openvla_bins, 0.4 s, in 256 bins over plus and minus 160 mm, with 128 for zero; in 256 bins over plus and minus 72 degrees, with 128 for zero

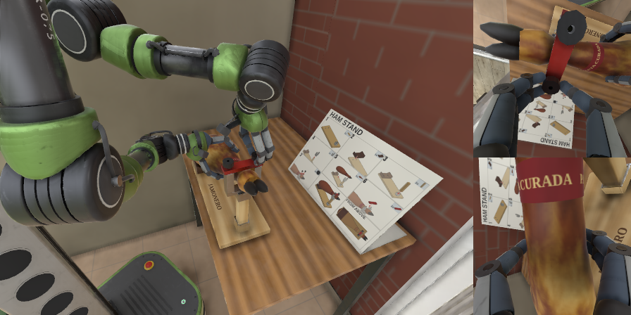R -27 12 731, 78 42 47, -49 87 4, 78, tips 0 -43 145, 12 49 146, -12 55 146. L 50 -7 568, 17 75 63, -51 -48 71, 20, tips 0 19 145, 12 -18 147, -12 -17 146. Base. Camera 646, 0 -79 -61

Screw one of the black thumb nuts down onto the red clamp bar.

128 128 128 128 128 128 129 128 128 128 128 128 128 128 128 128 129 128 129 127 198 182 6 128 127 127 128 131 127 128 130 128 128 128 128
